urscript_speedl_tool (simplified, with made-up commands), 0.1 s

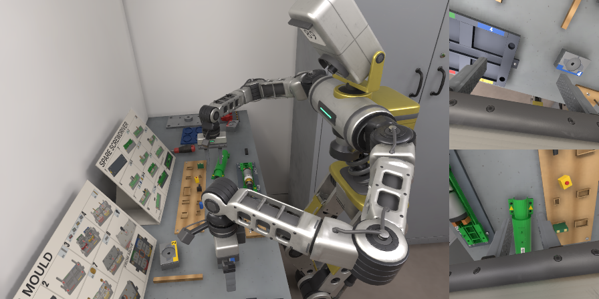R -86 676 1017, 1 100 -1, -100 1 -3, 38. L -35 605 468, 0 100 0, -14 0 99, 110. Base. Camera 758, -4 52 85, 100 7 0

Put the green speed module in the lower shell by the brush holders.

right: speedl(in_tool([-0.154, 0.156, 0.008, 0.00, 0.00, 0.00]), a=5)
right: rq_move(167)
left: speedl(in_tool([0.000, 0.000, 0.000, 0.00, 0.00, 0.00]), a=5)
left: rq_move(0)
set_base([0.000, 0.000, 0.00])
